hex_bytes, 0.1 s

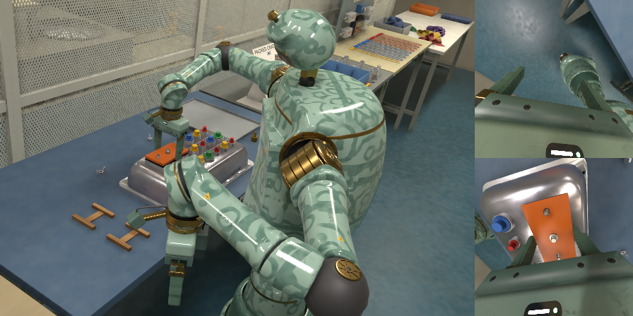R -113 720 1291, 1 100 0, -85 1 53, 71. L -19 628 659, 0 100 0, -1 0 100, 110. Base. Camera 839, 7 48 87, 99 -15 0

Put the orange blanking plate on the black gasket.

7FE7FC82380080080073C800800800800800800000800800800
